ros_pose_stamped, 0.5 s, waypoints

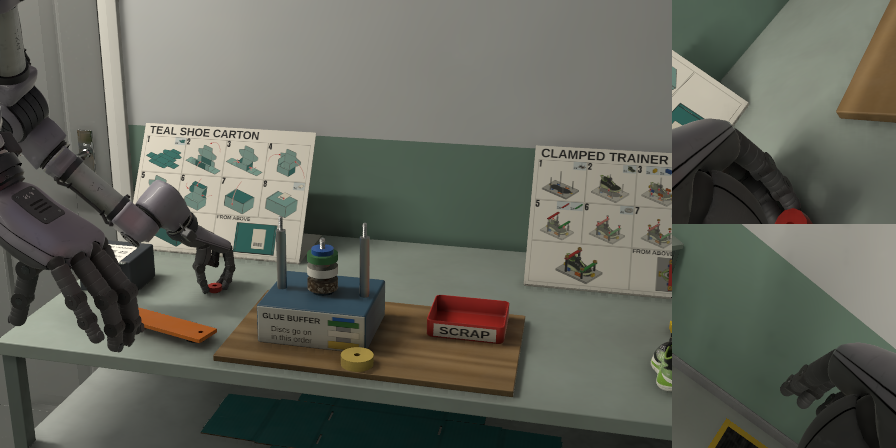R 487 -386 390, 0 0 -100, 100 0 0, 96, tips 15 -12 123, 26 105 124, 5 106 125, -16 106 122, -40 102 103. L 241 553 16, 0 0 -100, -58 -82 0, 24, tips 14 -24 125, 22 -64 126, 5 -62 125, -12 -43 56, -28 -40 51. Base. Camera 928 -1095 763, -24 91 -33, 97 25 0
right_pose: {position: {x: 0.4869, y: -0.3860, z: 0.3895}, orientation: {x: 0.707, y: 0.707, z: 0.000, w: 0.000}}
right_gripper: {position: 0.0960}
right_thumb: {thumb_x: 0.0150, thumb_y: -0.0121, thumb_z: 0.1231}
right_index: {index_x: 0.0259, index_y: 0.1054, index_z: 0.1244}
right_middle: {middle_x: 0.0050, middle_y: 0.1063, middle_z: 0.1253}
right_ring: {ring_x: -0.0161, ring_y: 0.1062, ring_z: 0.1217}
right_little: {little_x: -0.0397, little_y: 0.1020, little_z: 0.1032}
left_pose: {position: {x: 0.2415, y: 0.5530, z: 0.0158}, orientation: {x: 0.953, y: -0.302, z: 0.002, w: 0.001}}
left_gripper: {position: 0.0242}
left_thumb: {thumb_x: 0.0145, thumb_y: -0.0239, thumb_z: 0.1246}
left_index: {index_x: 0.0220, index_y: -0.0640, index_z: 0.1260}
left_middle: {middle_x: 0.0050, middle_y: -0.0624, middle_z: 0.1247}
left_ring: {ring_x: -0.0118, ring_y: -0.0433, ring_z: 0.0555}
left_little: {little_x: -0.0277, little_y: -0.0401, little_z: 0.0506}
base: {forward: 0.0000, left: 0.0000, turn_left: 0.000}

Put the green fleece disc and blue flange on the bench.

right_pose: {position: {x: 0.4868, y: -0.3861, z: 0.3896}, orientation: {x: 0.707, y: 0.707, z: 0.000, w: 0.000}}
left_pose: {position: {x: 0.2414, y: 0.5524, z: 0.0153}, orientation: {x: 0.953, y: -0.302, z: 0.001, w: 0.001}}
left_gripper: {position: 0.0463}
left_thumb: {thumb_x: 0.0154, thumb_y: -0.0140, thumb_z: 0.1245}
left_index: {index_x: 0.0232, index_y: -0.0774, index_z: 0.1250}
left_middle: {middle_x: 0.0050, middle_y: -0.0771, middle_z: 0.1249}
left_ring: {ring_x: -0.0118, ring_y: -0.0422, ring_z: 0.0605}
left_little: {little_x: -0.0267, little_y: -0.0380, little_z: 0.0567}
base: {forward: -0.0002, left: 0.0001, turn_left: 0.000}
